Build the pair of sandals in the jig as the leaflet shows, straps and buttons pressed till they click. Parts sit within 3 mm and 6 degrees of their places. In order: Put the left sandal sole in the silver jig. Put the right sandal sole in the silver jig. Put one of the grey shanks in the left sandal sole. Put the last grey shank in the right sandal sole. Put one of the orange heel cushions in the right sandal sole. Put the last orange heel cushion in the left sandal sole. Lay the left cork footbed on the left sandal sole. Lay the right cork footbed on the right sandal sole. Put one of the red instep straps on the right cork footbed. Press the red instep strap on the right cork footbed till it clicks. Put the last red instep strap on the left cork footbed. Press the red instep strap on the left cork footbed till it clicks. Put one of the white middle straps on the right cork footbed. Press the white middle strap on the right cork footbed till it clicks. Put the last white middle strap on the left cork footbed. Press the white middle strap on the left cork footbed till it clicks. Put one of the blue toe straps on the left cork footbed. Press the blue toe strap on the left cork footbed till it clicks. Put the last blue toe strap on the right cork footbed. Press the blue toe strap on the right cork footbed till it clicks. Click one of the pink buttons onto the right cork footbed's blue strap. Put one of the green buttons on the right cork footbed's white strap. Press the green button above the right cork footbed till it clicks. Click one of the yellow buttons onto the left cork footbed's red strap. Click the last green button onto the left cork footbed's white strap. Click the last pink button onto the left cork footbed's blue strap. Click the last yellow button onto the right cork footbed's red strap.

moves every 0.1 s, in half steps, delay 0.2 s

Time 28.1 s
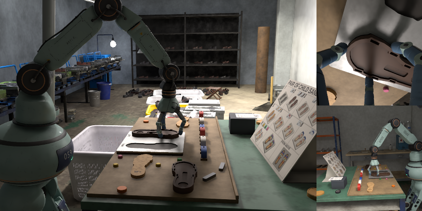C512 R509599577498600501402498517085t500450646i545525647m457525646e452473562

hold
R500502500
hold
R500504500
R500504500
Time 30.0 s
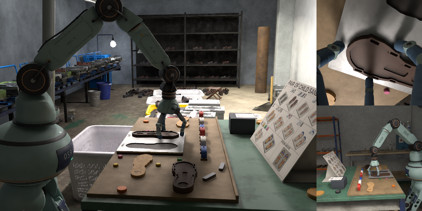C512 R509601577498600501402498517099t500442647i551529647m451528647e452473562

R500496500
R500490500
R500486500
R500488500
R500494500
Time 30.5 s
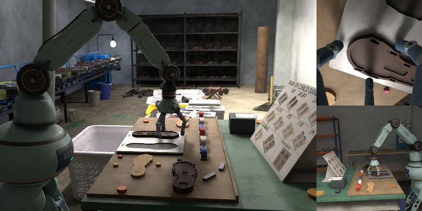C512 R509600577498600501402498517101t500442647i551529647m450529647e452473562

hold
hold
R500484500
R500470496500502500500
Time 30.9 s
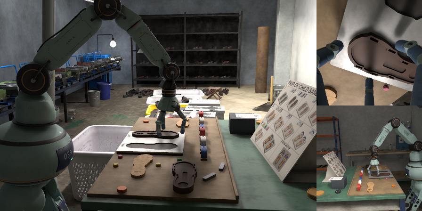C512 R509598577498600501402498517101t500442647i551529647m450529647e451472562

R502470483500514500500
R503480466500530500500
R509488440498550499500
R512496417497568501500
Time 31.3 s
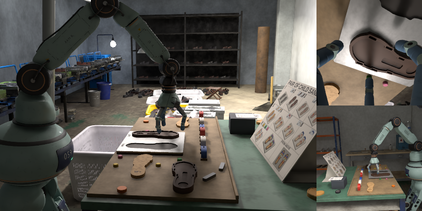C512 R509593575498600501402498522101t500442647i551529647m450529647e449470561

R513500404499580502500
R513500401497584501500
R513500401497586501500
R513500401498586499500
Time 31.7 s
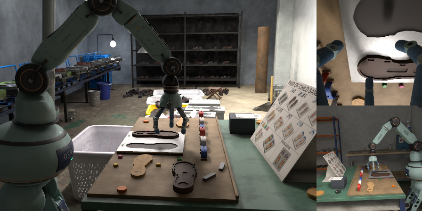C512 R511592559498600501423498564101t500442647i551529647m450529647e449469553

R513502401498584499500
R513500400498584499500
R513500400497586501500
R513500400497586501500
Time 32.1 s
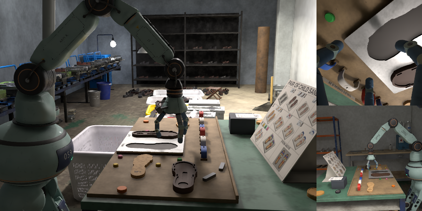C512 R513592537499600501478499597101t500442647i551529647m450529647e450470543

R511500401498584499500
R513500401498584499500
R513500401498584499500
R512502408498580499500
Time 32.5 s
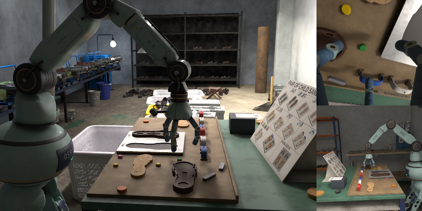C512 R516592515499600501541500591101t500442647i551529647m450529647e451473533

R509506427498562499500
R507512450498544499500
R503520475498524499500
R503524490
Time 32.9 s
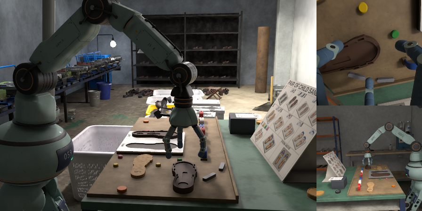C512 R518592496500600500584500554101t500442647i551529647m450529647e453478523

R501516498500502500500
R500506500500500500500
hold
hold
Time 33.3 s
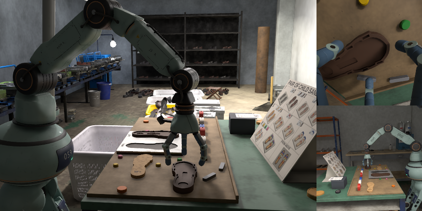C512 R519597492500600500590500544101t500442647i551529647m450529647e455481521

R501510503
R502524501
R502530501
R500526500
R500516500
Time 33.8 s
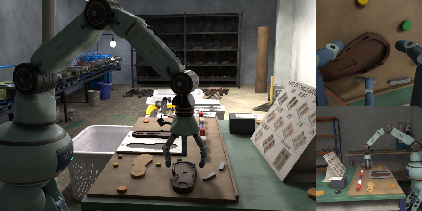C512 R519599493500600500589500545101t500442647i551529647m450529647e456483521

hold
hold
hold
Rt500514500i490494500m510494500
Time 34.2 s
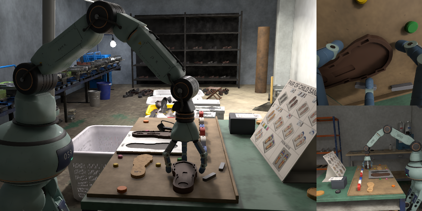C512 R519603493500600500589500545101t500442647i551529647m450529647e457485520

hold
Ri490494500m510494500
Rt500498500i498499500m503498500
Rt500504499i490494499m510493499
Rt500511498i483490497m517489497
Rt500513498i482490497m518489497
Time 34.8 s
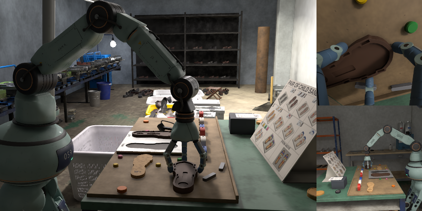C512 R519603493500600500589500545088t500448647i545526647m455527647e457485520

hold
Ri484491498
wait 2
R500482500
R500462500
R500440500
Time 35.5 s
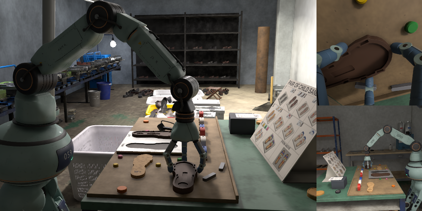C512 R519603493500600500589500545085t500449646i543525646m456525647e457485520

R499428502500502500500i485491498m516489497
R496442513500512500500
R490466531500526500500
R484486555500548500500
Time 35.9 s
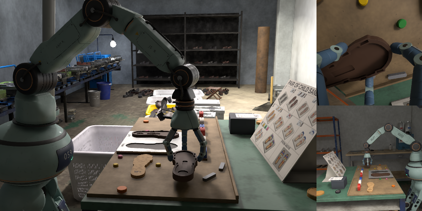C512 R519591493500600500590500544085t500449646i543524646m456525647e453479522

R480494577500566500500
R475498592500578500500
R473500596500584500500
R473500596502584501500m516488498
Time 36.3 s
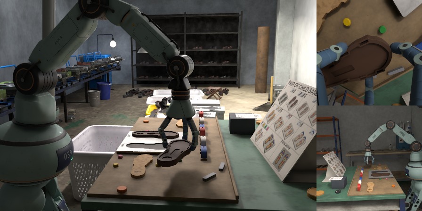C512 R516587504500600500599500512085t500449646i543524646m456525647e449472528

R473500596502584501500
R472500598502586501500
R471500595502584501500
R477502580502570501500
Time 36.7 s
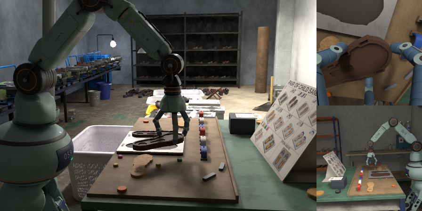C512 R510587525500600499587499451085t500449646i543524646m456525647e446466538

R484508559502552501500
R490528535502532501500
R496544513500514500500t500513499i486490498m516489497
R501544503
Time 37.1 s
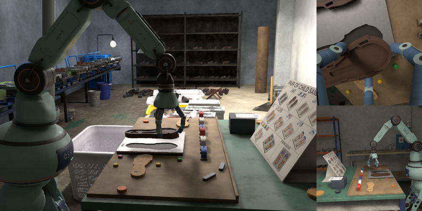C512 R505588543500600500551500414085t500449646i542524646m456524647e443464546

R500534500
R500518500
hold
hold
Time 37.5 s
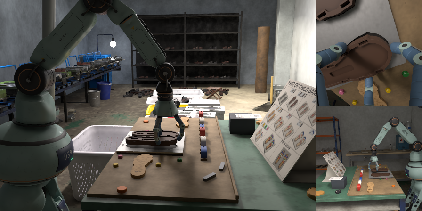C512 R505597545500600499545500411085t500448646i543523646m456524647e448467546

R501504498501498503500
R501508498500498504500
R503506499
R503504499
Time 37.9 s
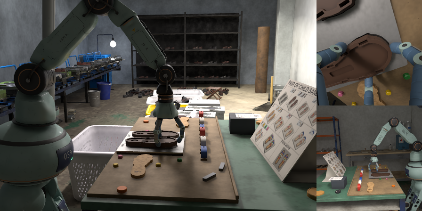C512 R505598544499600500546500411085t500448646i543523646m456524647e449468546

R500504500
R498504499i486491498m515488497
R500506500
R500508500
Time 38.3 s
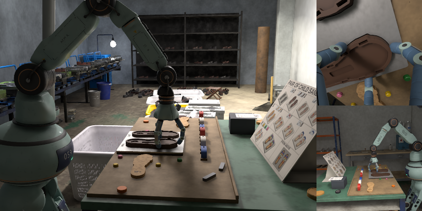C512 R505599544498600500546500411085t500448646i543523646m456524647e450469546

hold
hold
hold
R500500500t500507499i493495499m508494499
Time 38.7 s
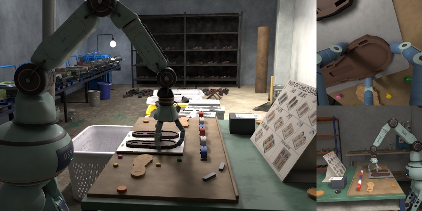C512 R505600544498600500546500411085t500448646i543523647m455524647e451470546

Rt500501500i500500501m500500501
Rt500498500i502501500m498501500
Rt500496500i503502500m497502500
Rt500494500i507504499m495503499
Rt500494500i506504500m496504500
Rt500498500
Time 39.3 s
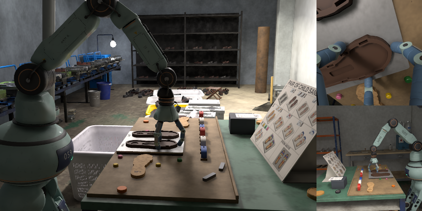C512 R505600544498600500546500411090t500445646i545525647m453525647e451470546

Rm499502500
R500498500i500501500
R500496500t500501500
R500492500
